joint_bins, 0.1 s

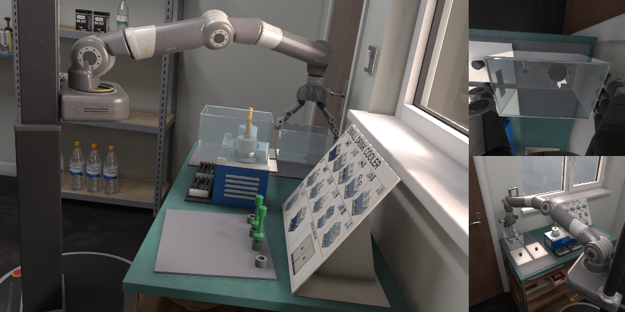R joints 16 67 27 39 -54 93 -2, 814 -90 124, 0 0 -100, 91 -42 0, 152, tips 0 -107 166, 30 104 169, 0 105 169, -30 105 169. Torso joints 729. Base. Camera -69 -1449 507, 39 87 -31, 92 -37 11

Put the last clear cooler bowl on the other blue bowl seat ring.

135 119 135 147 126 119 139 255 128 128 128 128 128 128 128 128 128 128 128 128 128 128 128 128
